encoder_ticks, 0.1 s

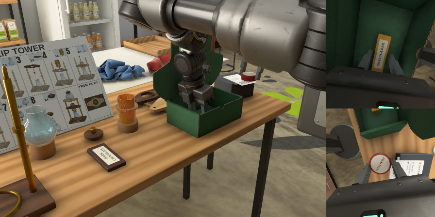R joints 108 43 -117 109 -59 14 -112, 506 -251 127, 1 26 -97, 100 -1 0, 55. L joints 96 4 -119 87 -47 9 85, 528 -12 33, 0 -26 -97, -100 1 0, 46. Torso joints 684. Base. Camera -74 674 476, 68 -60 -42, -66 -75 -1
3279,2537,722,3290,1380,2205,770,55,3138,2095,698,3040,1513,2145,3016,46,684,0,0,2048

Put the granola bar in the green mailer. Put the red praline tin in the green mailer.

3254,2460,750,3274,1388,2189,834,50,3175,2105,723,3064,1487,2167,3033,46,684,0,0,2048
